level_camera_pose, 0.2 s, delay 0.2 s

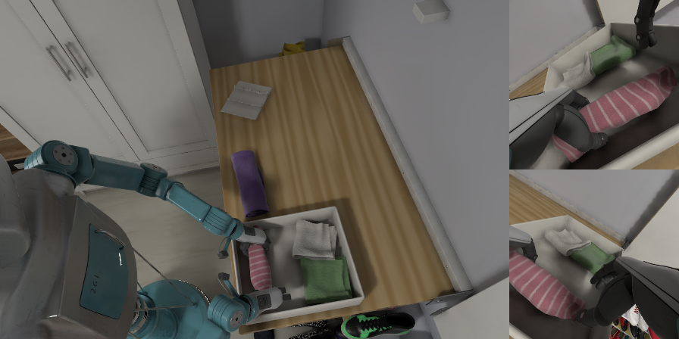R -71 1046 232, -7 97 24, 99 4 16, 54, tips 15 12 124, 21 82 125, 4 82 125. L -115 1108 387, -7 98 -19, -97 -12 -22, 28, tips 14 -25 124, 21 -69 125, 4 -68 125. Base. Camera 1915, -9 84 54, 99 11 0
R482762308493597524599504516054t500500500i500500500m500500500 L471777347493598481403488478028t500500500i500500500m500500500 B500500500

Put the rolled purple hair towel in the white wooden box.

R482762308493597524599504516055m500499500 L470777346492598481403488479038t500506500i500495500m500495500
